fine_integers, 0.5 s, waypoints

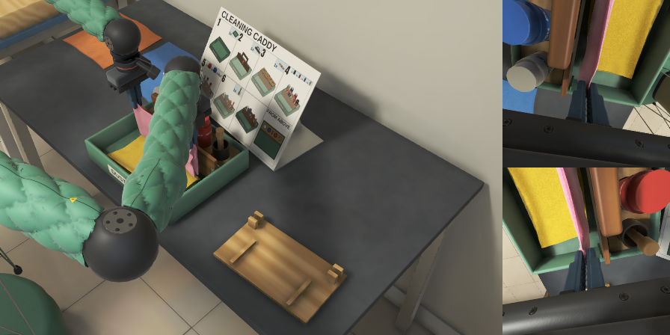R 619 -479 956, 0 0 -100, 100 -4 0, 4. L 627 -256 956, 0 0 -100, -100 4 0, 4. Base. Camera -30 -1273 1929, 51 46 -72, 67 -74 0
61928,-47904,95607,22627,21738,5,449,62674,-25560,95609,-21706,22687,-44,447,0,0,0

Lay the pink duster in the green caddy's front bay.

55251,-47664,89524,22659,21748,-64,0,56032,-25339,89554,-21733,22679,-49,0,2,0,-3
